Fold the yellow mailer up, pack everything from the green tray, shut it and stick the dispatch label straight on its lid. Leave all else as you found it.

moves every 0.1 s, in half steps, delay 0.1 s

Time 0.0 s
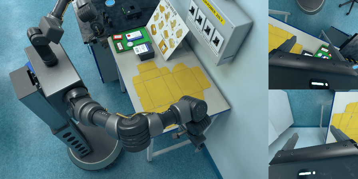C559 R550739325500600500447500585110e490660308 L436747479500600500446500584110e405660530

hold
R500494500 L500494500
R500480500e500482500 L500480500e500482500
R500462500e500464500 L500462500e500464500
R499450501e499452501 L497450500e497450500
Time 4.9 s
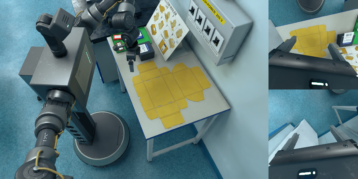C559 R483724245500600500508500600110e425645268 L485732437500600500508500600110e491645496

R486510488503504497500
R482516484506506495500
R480522481507506493500
R475528479509506492500
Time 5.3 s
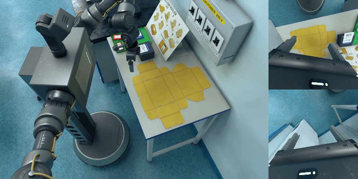C559 R480727243503600503511497599110e422647265 L485732437500600500508500600110e491645496

R470538479510508491500e453536473
R470548482512510489500e447544469
R469560487516510488500e448558467
R476570495518508487500e449570465
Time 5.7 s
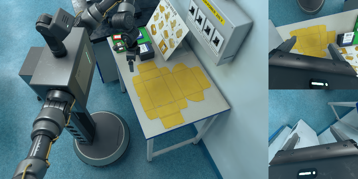C559 R474735239510599510517488598110e413655260 L484732437500600500508500600110e491645496

R481584503520506487500e453582467
R494590517522504485500
R506600533523502484500
R522606553525498483500
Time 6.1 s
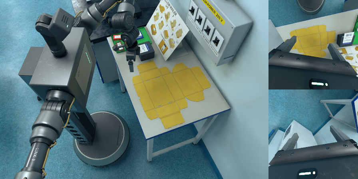C559 R471752240521595524518472594110e403671253 L484732437500600500508500600110e491645496

R539606572523492481500e494622484
R560604595524484478500
R580596617522476477500e537626502
R593588637519468474500
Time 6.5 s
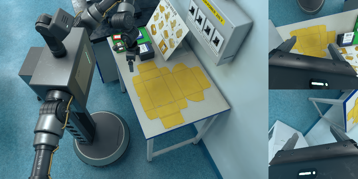C559 R481774256531585542506454589110e402696250 L484732437500600500508500600110e491645496

R611566656516460467500e574616522
R616550673511454465500e591604534
R624526688507450461500e610584543
R625504703503446459500e625568553
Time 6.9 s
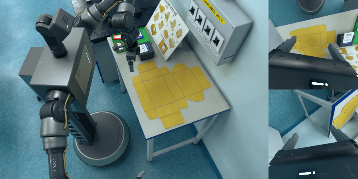C559 R507788294533571562464449578110e423724256 L484732437500600500508500600110e491645496

R620480710499444455500e633548562
R610462720496440452500e641528574
R594446718492440450500e642504581
R577432714488440449500e638482588
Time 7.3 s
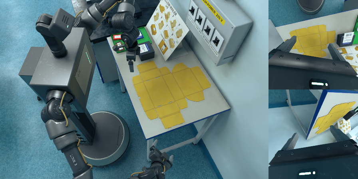C559 R530782338526563573422470554110e451731271 L485732437500600500508500600110e491645496

R562424712484440447500e635464596
R543424700481440450500e626444602
R521432685478442452500e610432602
R499446667475444458500e597422606
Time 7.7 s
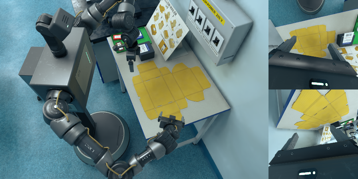C559 R539769375518564575402502522110e472724286 L485732437500600500508500600110e491645496

R480470644472448469500e582414607
R467498606467454482500e565414603
R462524565466466493500e546426588
R460538531465474500500e534434578
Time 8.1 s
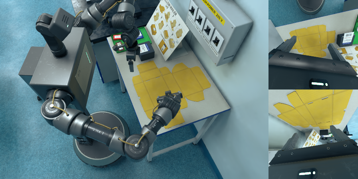C559 R535764402506576564404522483110e490707307 L484732437500600500508500600110e491645496

R466544501464484506500e526444566
R471542486466490510500e519448562
R477538475468494510500e513458550
R484532471471498507500e508466544
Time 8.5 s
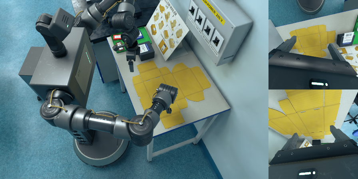C559 R528773402496590544406512469110e495695322 L485732437500600500508500600110e491645496

R489524470474498505500e506470536
R493518471479500503500e503474536
R495512474481500503500e503482527
R497508481486500502500e502484523
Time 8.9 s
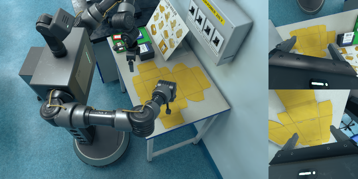C559 R526778396492596527406502466110e497688331 L485732437500600500508500600110e491645496

R499504487490500501500e501486513
R499504493
hold
hold
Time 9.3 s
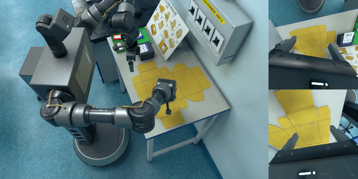C559 R526779394492597523406500466110e497687333 L485732437500600500508500600110e491645496

hold
R501500501500500500460 L506506503500476500460
R501502501500500500460 L511512506501450499460
R503504503500500500460 L517518509501428499460
R504506502500500500460 L521520511501416499460
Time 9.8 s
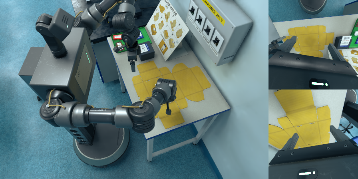C559 R526779394492597523406500466102e497687333 L486733437500600500492500600106e492646496

R504506502500500500460 L524522511501410499460e503504500
R504506502500500500460 L522522509503408497460e496488496
R504504502500500500460 L521522511503410497460e497492494
R503506500500500500460 L521522511502408496460e506508500
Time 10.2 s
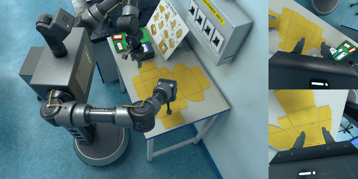C559 R527780395492597523406500466050e497688334 L490738439500600502436499577048e492647496

R504506502500500500464 L521522511501408499466e511518503
R507508502 L521522511501408499500e513520505
R508508503 L524522511501408501500e511522506
R508510503 L521522511501408501500e510524507
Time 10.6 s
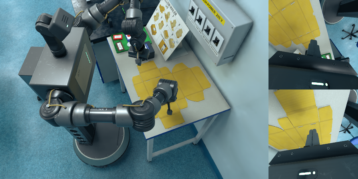C559 R528782395491597523406500466000e497689335 L494742442500600504402499522000e494650496

R507510502 L521522511501408501500e509524510
R507510502 L521524511503408500500
R507510505 L521522511503408500500
R508510503 L521522511501408501500
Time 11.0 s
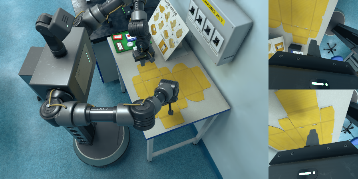C559 R530784395492597523406500466000e497690337 L499747444496600504409498458000e496655498

R508510503 L522522509499408501500
R508512503 L522524509499408501500e503528521
R510512505 L522522509499408501500e502524520
R510512502 L521522508499408501500
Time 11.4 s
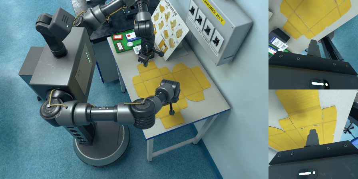C559 R532786396491597523406500466000e498692339 L504752446493600500454497411000e498661502

R510510502 L521522508499408501500
R508512503 L522524509499410501500
R507510505501502499500 L525522510499408501500
R507510505 L525522510499408501500e499526520
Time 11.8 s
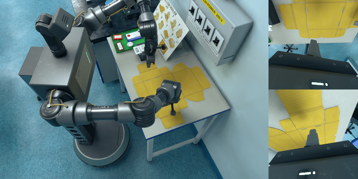C559 R534789397492597523406500466000e498695342 L509757448494600494525496403000e498669509

R507508502 L524522508499408501500e498522521
R507508502 L524522508497408500500e498524521
R507508502 L525522510496408498500e498526518
R507508505 L525522510497408497500
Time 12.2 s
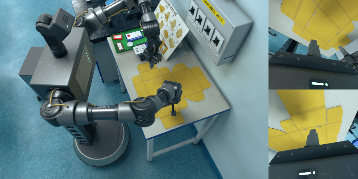C559 R535790397492597523406500467000e498696343 L514762450498599490579495439000e498674513

R506508503 L525522512499408499500
R506508500 L524526511499408499500
R504508499 L524540511499414499500
R503506500 L522558509499422499500e510540493
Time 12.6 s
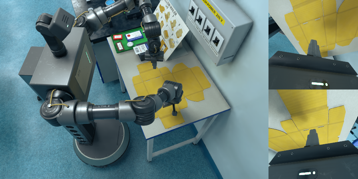C559 R536792398492597523406500467000e498697345 L518766452505599490599494491000e498678514

R504504502 L515584508499444499500e512556495
R504504502 L508606503499466499500e512580495
R503504503 L504604502499486499500
R503504503 L501586501
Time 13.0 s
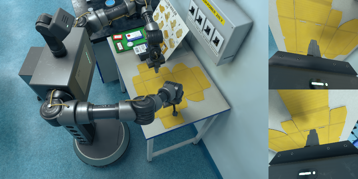C559 R537793398492597523406500467000e498698346 L522782453510599492594493532000e501690513

L500548500
L497518500
hold
hold
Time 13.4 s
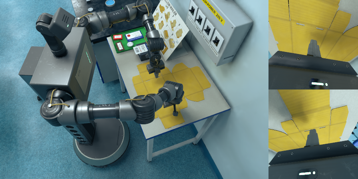C559 R538794398492597523406500467000e498699347 L522794454510599492594493534000e501699512

hold
R500532500 L500532500
R500564500499500501500 L500562500
R500572500 L499568499501500501500
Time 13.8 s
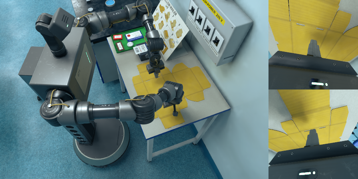C559 R538795398492597523406501467000e498700347 L522796454511599492594493534000e501700512

R503554500 L501552499
R500540500 L501538499
R499530499 L499530501
R499516501 L497516500
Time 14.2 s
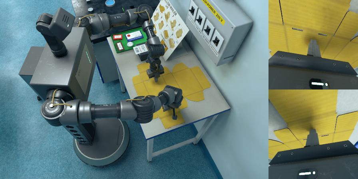C559 R538808398491597523406499467000e497710352 L522808454510599493594493534000e501709510

R500512500499498499500
hold
hold
R495512491501504501500 L500508492499502501500
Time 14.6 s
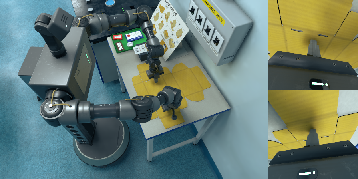C559 R538809398492597522406500466000e496710353 L522809454511599493594492534000e501710510

R489512483501506501500 L499508484499506501500
R483514470499508501500 L501508475499510501500e509498478
R476514459499510501500 L503508465500512500500e513500467
R474516451500512503500 L503508456500512500500
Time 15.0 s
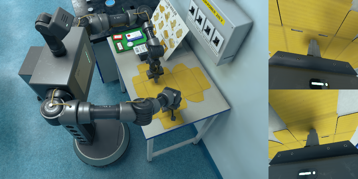C559 R536808397494597523405501469000e497710347 L522809452510599492595493531000e502709508

R471516445500514503500 L504508448499514501500
R470516444500516503500 L505508446499516501500
R468516448498516504500e491498437 L504508448499516501500
R468516451498514504500 L502508449497516500500
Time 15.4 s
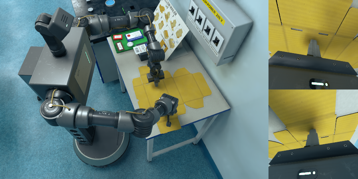C559 R532808387496597524402502479000e496709333 L522809444509599492597493521000e504709500

R467516449497514503500 L504508448497516500500
R467516449497514503500 L504506448499516499500
R465516448498516504500 L504508448499516499500
R468516448500516503500 L504508448497516500500
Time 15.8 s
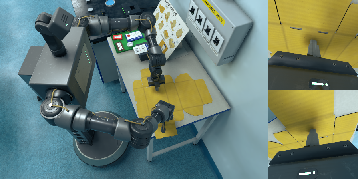C559 R525808378499597524401501490000e493708318 L522809434508599491599493509000e507710490

R465516448500516503500 L504508448497516500500
R464516449498514504500 L504508448499514501500
R464516449498514504500 L502508449499514501500
R467516449498516504500 L502508449497514500500
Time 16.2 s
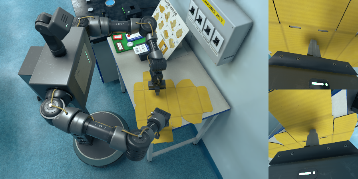C559 R520808370501597525400501500000e490708309 L523809426507599490600493499000e508710484

R465516448497516503500 L502508449499514499500e503500456
R465516450497514503500 L502508455499514499500
R469516455500512503500e480504464 L503506459500512500500
R475516461500512503500 L503508468499510501500
